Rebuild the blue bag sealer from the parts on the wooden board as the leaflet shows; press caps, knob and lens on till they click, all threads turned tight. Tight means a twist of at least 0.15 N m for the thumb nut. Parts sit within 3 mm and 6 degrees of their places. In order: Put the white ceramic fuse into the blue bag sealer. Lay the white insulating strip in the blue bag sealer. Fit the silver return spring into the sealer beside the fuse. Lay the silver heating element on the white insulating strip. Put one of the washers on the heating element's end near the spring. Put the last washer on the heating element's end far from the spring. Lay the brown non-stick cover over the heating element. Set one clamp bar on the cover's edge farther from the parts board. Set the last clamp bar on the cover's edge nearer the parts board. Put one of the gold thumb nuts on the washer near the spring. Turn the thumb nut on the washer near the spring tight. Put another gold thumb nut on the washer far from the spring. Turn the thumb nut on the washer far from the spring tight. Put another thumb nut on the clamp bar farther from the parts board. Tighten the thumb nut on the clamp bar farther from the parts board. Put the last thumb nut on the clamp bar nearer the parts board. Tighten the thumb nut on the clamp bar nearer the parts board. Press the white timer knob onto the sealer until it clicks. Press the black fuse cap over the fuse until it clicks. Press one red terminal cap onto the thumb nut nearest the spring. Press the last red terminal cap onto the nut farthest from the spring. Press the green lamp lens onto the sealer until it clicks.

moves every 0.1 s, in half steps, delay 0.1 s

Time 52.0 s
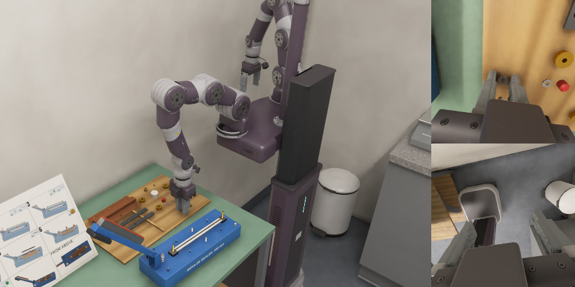C531 R549729754500600500563500577094e569614722 L480785587500600500426500567021e469659577

L502498501500500500497
hold
L500500500500500500497
hold
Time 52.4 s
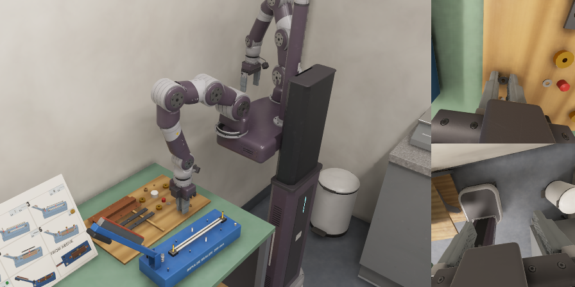C531 R549729754500600500563500577094e569614722 L480785587500600500426500567017e469659577

L502498501500500500497
hold
hold
hold
L500480500
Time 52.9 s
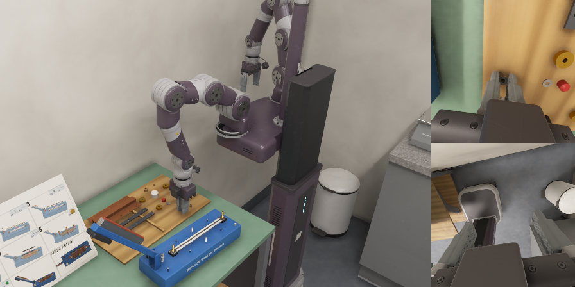C531 R549729754500600500563500577094e569614722 L480785587500600500426500567014e469659577

L500462494
L500456469
L499460440
L500460413500500500500
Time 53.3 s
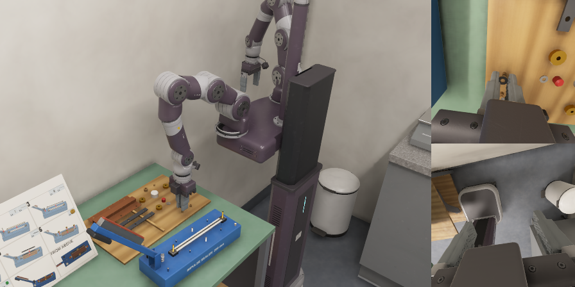C531 R549729754501600499563500577094e569614722 L480778582500600500426500567014e475650576

L498460398
L496462396
L495464393
L495464393
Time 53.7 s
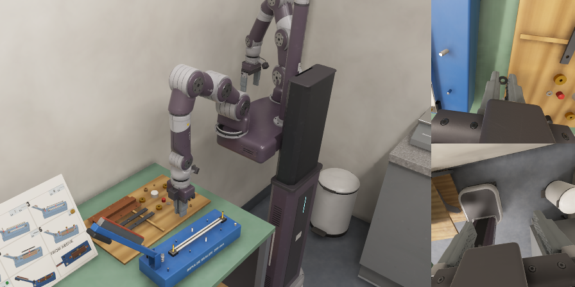C531 R549729754500600499563500577094e569614722 L479771564500600500426500567014e484644572

L497464392
L497464392
L497466394
L496470398
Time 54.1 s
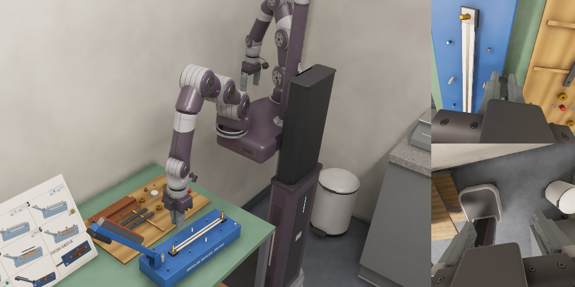C531 R549729754500600499563500577094e569614722 L478764541500600501426499567014e492643567

L496476406
L497484425
L499492450
L500496475
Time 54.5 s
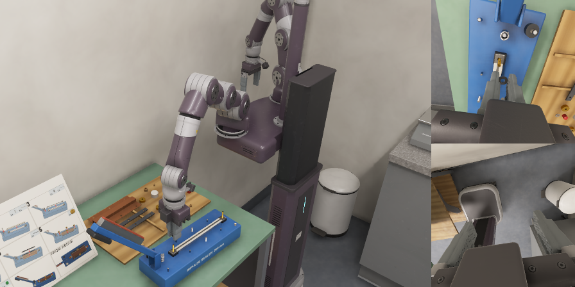C531 R549729754500600500563500577094e569614722 L477759520500600501426500567014e495649561

hold
hold
hold
hold
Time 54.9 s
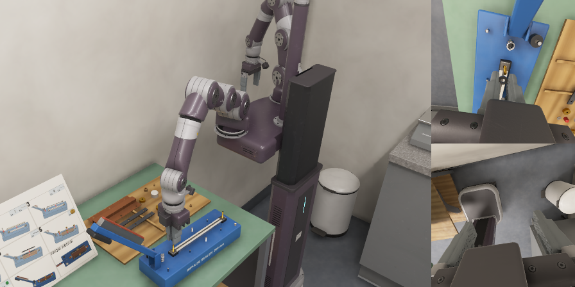C531 R549729754500600500563500577094e569614722 L477758518500600500426500567014e495649561

hold
L499512504
L498524508
L498526508
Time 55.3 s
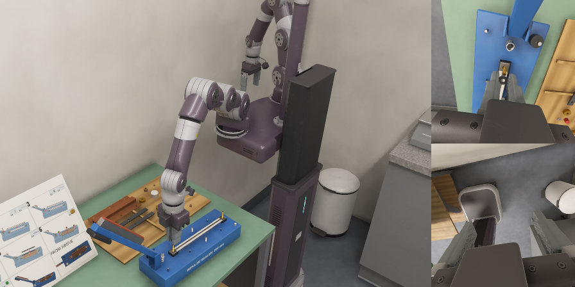C531 R549729754500600500563500577094e569614722 L477760519500600500426500567014e495650561

L499518504
L499510502
L501506502
L501506502
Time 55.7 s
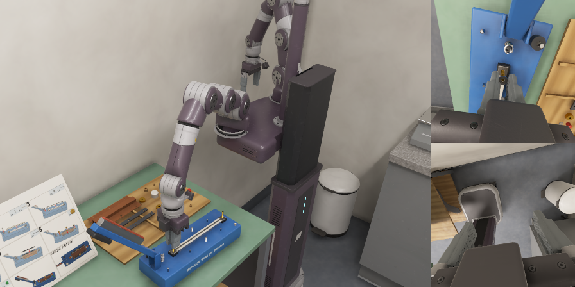C531 R549729754500600500563500577094e569614722 L477764519500600500426500567014e494652560

L501506502
hold
hold
hold
hold
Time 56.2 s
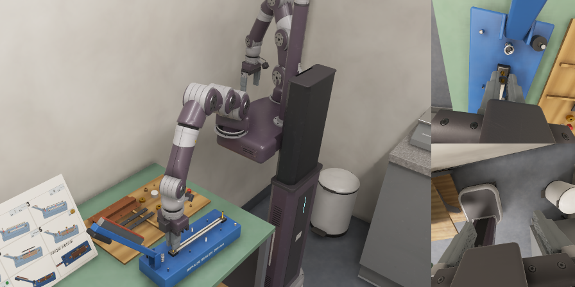C531 R549729754500600500563500577094e569614722 L477765519500600500426500567014e494653559

hold
L499508502
L499520502
L501524502
L502522501
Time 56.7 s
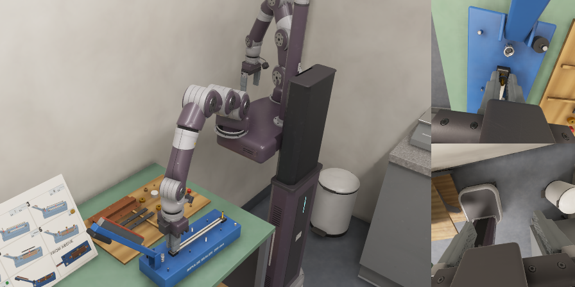C531 R549729754500600500563500577094e569614722 L477769519500600500426500567014e493656558

L502512501
hold
hold
hold
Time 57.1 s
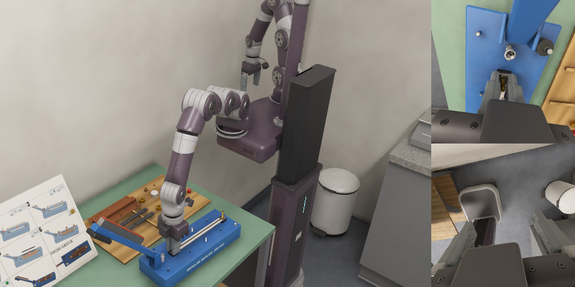C531 R549729754500600500563500577094e569614722 L477771519500600500426500567014e493657558

L499498502500500500507
hold
hold
hold
L501494502
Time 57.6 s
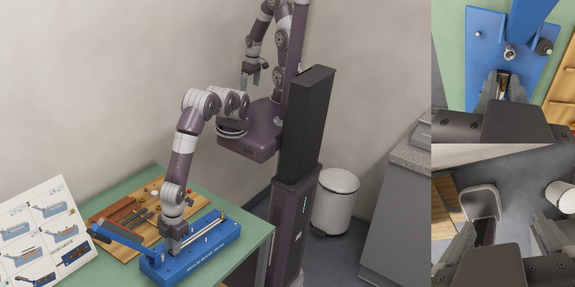C531 R549729754500600500563500577094e569614722 L477771519500600500426500567021e493657558

L501474502
L501452504500502500500
L498446516500508500500
L495458536500516500500
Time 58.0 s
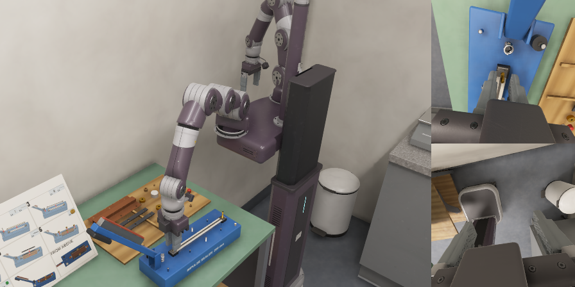C531 R549729754500600500563500577094e569614722 L477765520500600500427500568021e494654559

L491474558500528500500
L489492574500536500500
L488506584500538500500
L488514586500540500500
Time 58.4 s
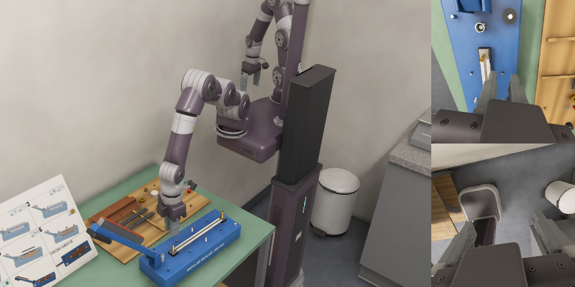C531 R549729754500600500563500577094e569614722 L474761534500600499445501583021e491644567

L489518588502540501500
L489520588502540501500
L490518586502540501500
L490520586502540501500
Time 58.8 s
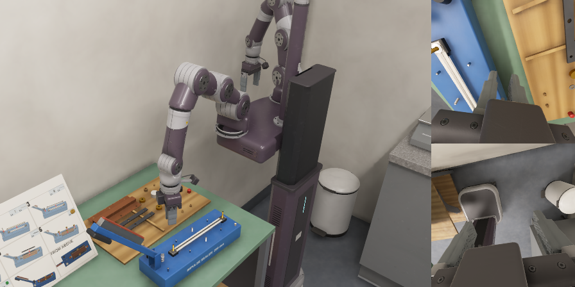C531 R549729754500600500563500577094e569614722 L472765550500600499468500595021e487642571

L490520586500540500500
L490520586500540500500
L489520588502540501500
L488520586502540501500
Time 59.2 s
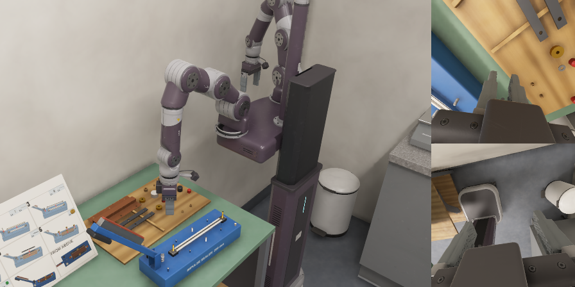C531 R549729754500600500563500577094e569614722 L469770570500600500500500600021e477643579

L490522586500540500500
L492522585500538500500
L492522585500540500500
L489518580502538501500
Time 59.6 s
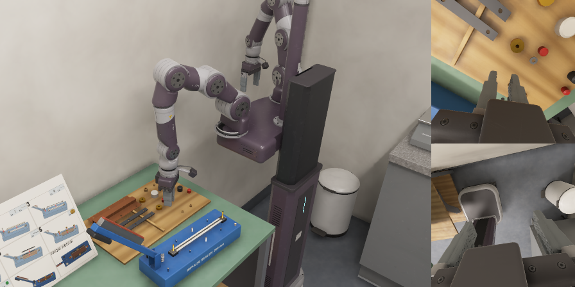C531 R549729754500600500563500577094e569614722 L467774586501600500526500597021e469646586

L491516566502530501500
L496512548501522502500
L499506527499512502500
hold
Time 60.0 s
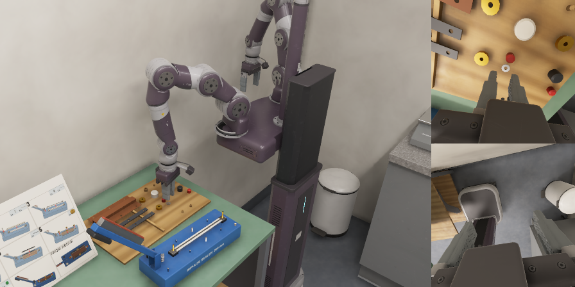C531 R549729754501600500563500577094e569614722 L465777599500600500545500589021e461650596

hold
L501498498502500501500
hold
hold
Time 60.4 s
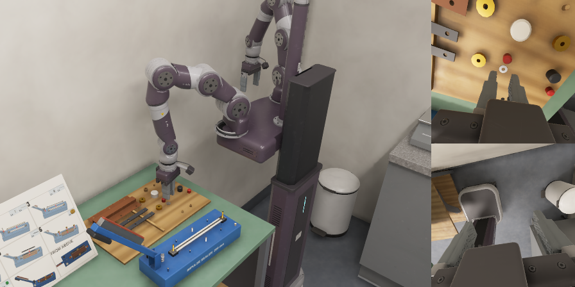C531 R549729754500600499563500577094e569614722 L465778599500600500546500589021e461650597

L500514500
L499530502
L501536502
L500534500
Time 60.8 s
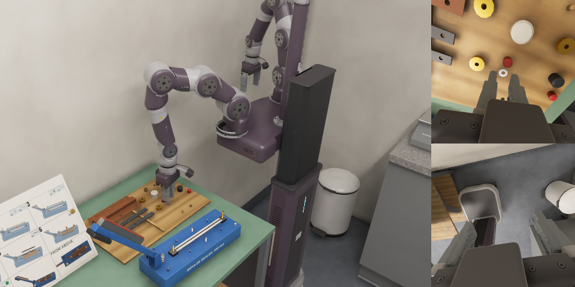C531 R549729754500600499563500577094e569614722 L465782599500600500546500589021e459654596

L502526501
L502516501
L502508501
hold
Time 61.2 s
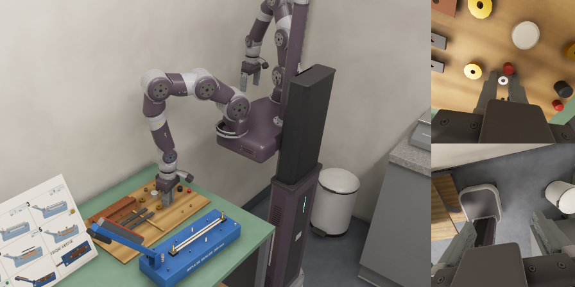C531 R549729754500600499563500577094e569614722 L465787599500600500546500589021e457660595

hold
L502500501500500500497
hold
L502500501501500498497
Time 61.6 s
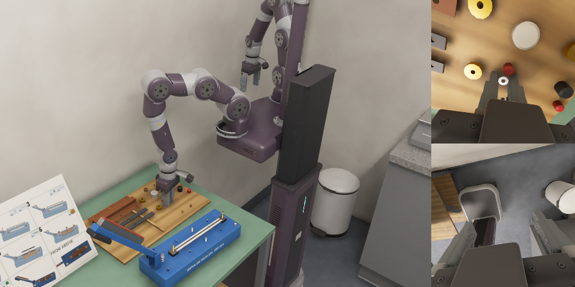C531 R549729754500600499563500577094e569614722 L465787599500600500546500589018e457660595

hold
L502500501500500500497
hold
L502500501500500500497
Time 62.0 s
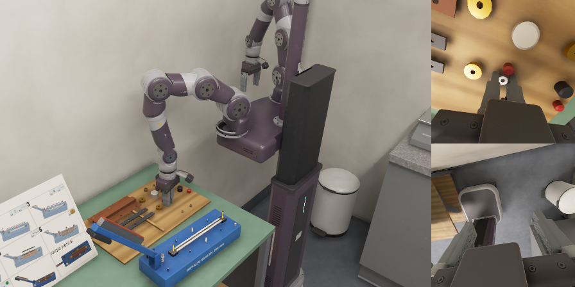C531 R549729754500600499563500577094e569614722 L465787599500600500546500589014e457660596

hold
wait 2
L502480501
L505462497500498500500
L516456488500488500500
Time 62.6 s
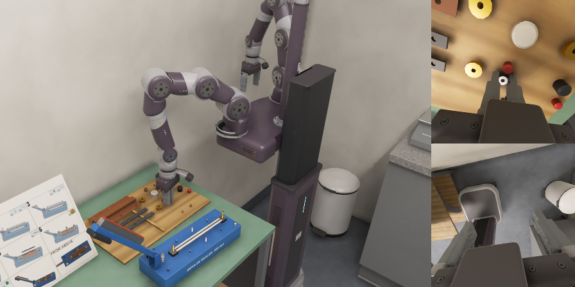C531 R549729754501600499563500577094e569614722 L465784599500600500546500589014e457659596

L529460477500478500500
L538466464500470500500
L544472458501464498500
L545476456501462498500e544478450
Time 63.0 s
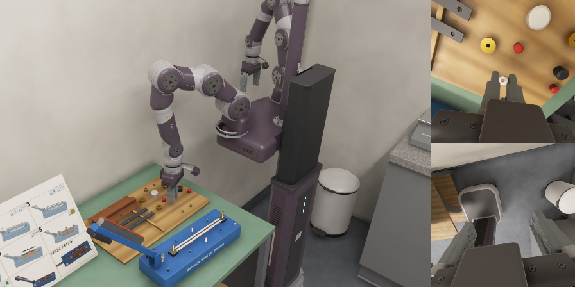C531 R549729754501600499563500577094e569614722 L471777593500600500530500595014e464650591

Re500498500 L547474456500460500500e544476450
L547474456500460500500
L546478458498462499500
L548476459498462499500
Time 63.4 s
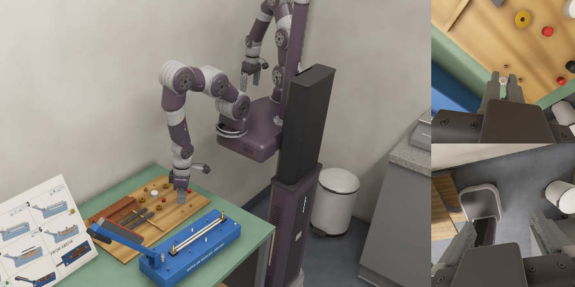C531 R549729754501600499563500577094e569614722 L480772584499600500502500600014e475645581

L550476459501460498500
L551476462501460498500
L553476464499462498500
L556476469498462499500
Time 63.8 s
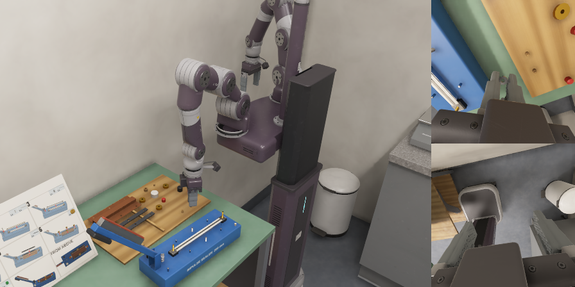C531 R549729754500600499563500577094e569614722 L492766575500600500471500596014e491639573

L557476471500462500500
L558478474500462500500
L560478474499460498500
L560478474499460498500
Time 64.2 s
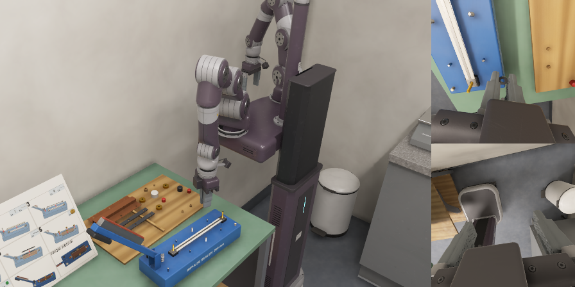C531 R549729754500600499563500577094e569614722 L503762570499600500449499586014e502635571

L559480472501462498500
L552486474500468500500
L540492481500476500500
L521498489500486500500
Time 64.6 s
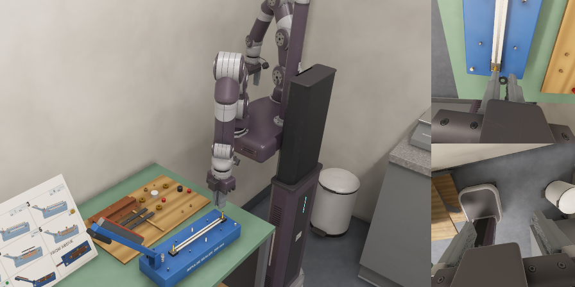C531 R550729754500600500563500577094e569614722 L515759564500600500429500570014e514632571

hold
hold
hold
hold
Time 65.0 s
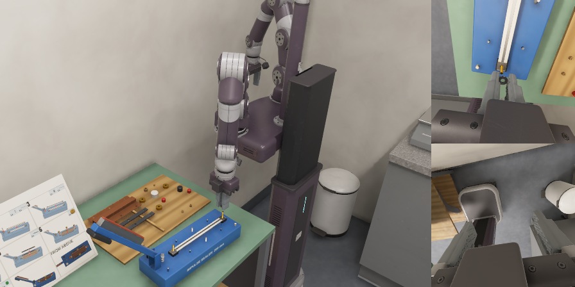C531 R549729754500600500563500577094e569614722 L516759563500600500426500567014e517632570

hold
L502510501
Re499500502 L504522499e503522490
L504524499
L502516501
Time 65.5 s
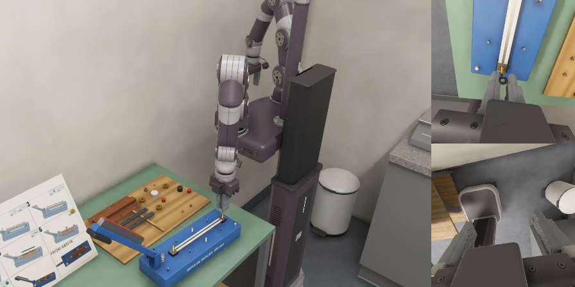C531 R550729754500600500563500577094e569614722 L517761563500600500426500567014e517634569

L499510502
L500508500
L500506500
L500506500
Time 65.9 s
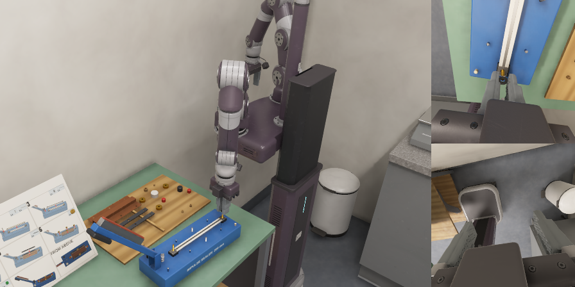C531 R550729754500600500563500577094e569614722 L517764563500600500426500567014e517637567

hold
hold
hold
L501510502
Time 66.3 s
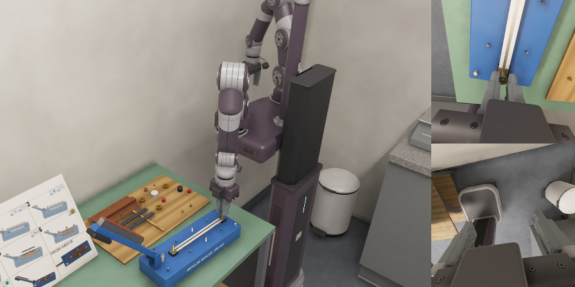C531 R550729754500600500563500577094e569614722 L517765562500600500426500567014e517638566

L501522502
L499526502
L499522502
L500512500
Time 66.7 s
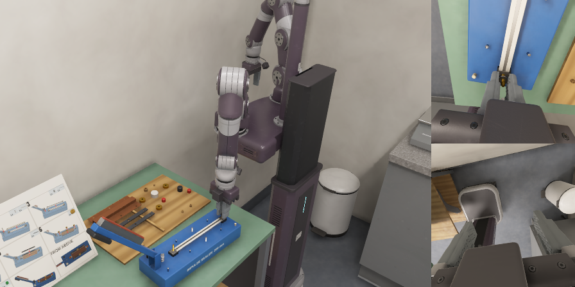C531 R550729754500600499563500577094e569614722 L517769563500600500426500567014e517642564

hold
hold
L499498502500500500507
hold
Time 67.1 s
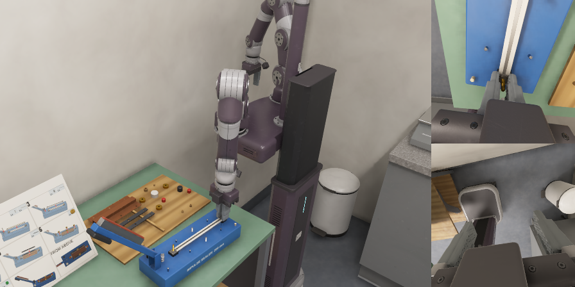C531 R550729754500600500563500577094e569614722 L517771562500600500426500567014e517643562

L499496502
L499478502
L499456502
L488450507
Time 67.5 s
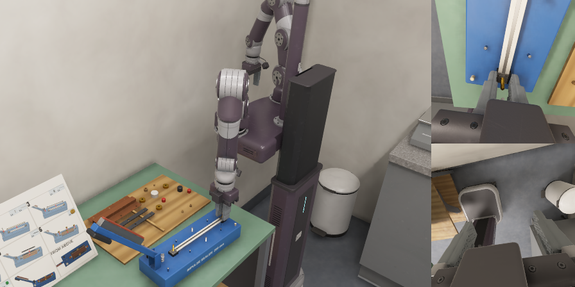C531 R549729754500600500563500577094e569614722 L517769563500600500426500567021e517642564

L471456515500498500510
L442472524
L418486530500498500500
L405500533500498500500
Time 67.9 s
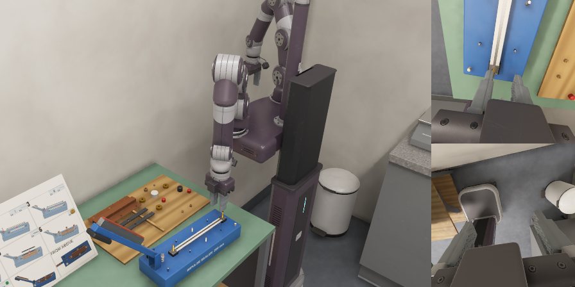C531 R550729754500600500563500577094e569614722 L511760565500600500425500566031e512633571

L399510531500498500500
L397516529500498500500
L398516527
Re499500502 L396514525499498502500e434520549
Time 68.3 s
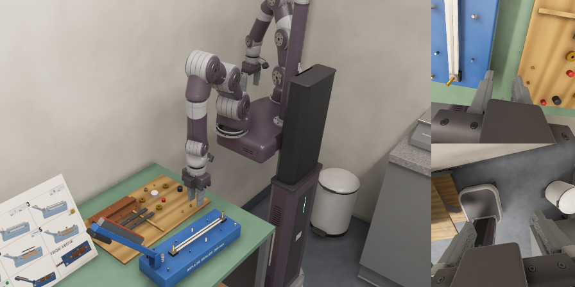C531 R549729754500600500563500577094e569614722 L490762572501600500424501565031e492635577

Re499500504 L394514526e440522557
Re499500504 L396512525500498500500e443522551
L394514526
L395518529500498500500
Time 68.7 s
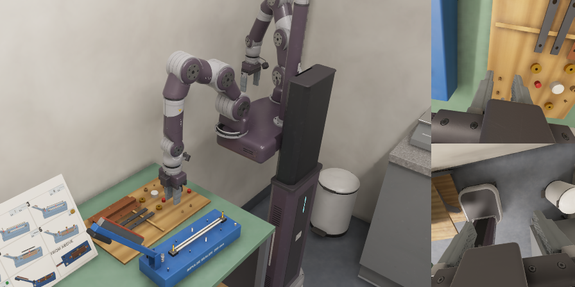C531 R549729754500600499563500577094e568613722 L469766577500600500423500564031e478640586

L395520530499498502500
L395518529
L397518529501498502500
L401518530
